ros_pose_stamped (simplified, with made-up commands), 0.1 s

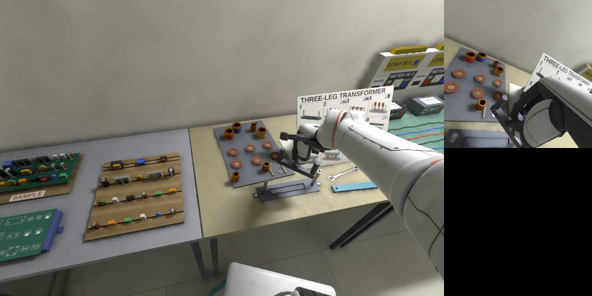R 523 9 167, 0 -1 -100, 100 -1 0, 4, tips 21 54 175, 33 81 178, 7 77 177, -14 61 80, -31 60 72. Base. Camera 19 174 711, 67 15 -73, 22 -98 0
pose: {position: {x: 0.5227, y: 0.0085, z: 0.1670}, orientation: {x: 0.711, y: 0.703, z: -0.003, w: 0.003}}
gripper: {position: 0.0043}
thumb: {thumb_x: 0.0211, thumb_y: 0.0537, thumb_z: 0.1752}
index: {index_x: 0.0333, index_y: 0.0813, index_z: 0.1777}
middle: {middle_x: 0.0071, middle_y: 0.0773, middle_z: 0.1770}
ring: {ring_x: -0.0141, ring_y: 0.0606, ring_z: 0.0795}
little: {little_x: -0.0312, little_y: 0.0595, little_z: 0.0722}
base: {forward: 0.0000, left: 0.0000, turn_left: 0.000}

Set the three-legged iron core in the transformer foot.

pose: {position: {x: 0.5153, y: 0.0073, z: 0.1554}, orientation: {x: 0.661, y: 0.751, z: 0.000, w: -0.001}}
gripper: {position: 0.0000}
thumb: {thumb_x: 0.0216, thumb_y: 0.0828, thumb_z: 0.1632}
index: {index_x: 0.0291, index_y: 0.0605, index_z: 0.1686}
middle: {middle_x: 0.0074, middle_y: 0.0634, middle_z: 0.1696}
ring: {ring_x: -0.0143, ring_y: 0.0604, ring_z: 0.0797}
little: {little_x: -0.0304, little_y: 0.0588, little_z: 0.0730}
base: {forward: -0.0001, left: 0.0000, turn_left: 0.000}
